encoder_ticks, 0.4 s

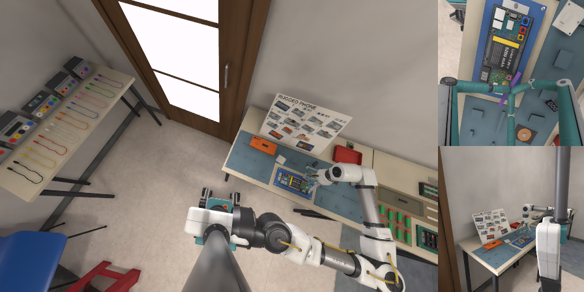R joints 112 107 -103 113 -94 93 -146, 325 -514 31, 1 0 -100, 88 -47 1, 3, tips 0 -9 168, 5 4 167, -7 4 167. Torso joints 273. Base. Camera 119 -3 948, 36 6 -93, 15 -99 -1
3318,3270,873,3334,978,3103,387,3,0,-9,168,5,4,167,-7,4,167,273,0,0,2048

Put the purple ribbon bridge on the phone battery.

3316,3271,843,3460,975,3093,366,0,0,-7,167,4,3,167,-5,3,167,273,0,0,2048
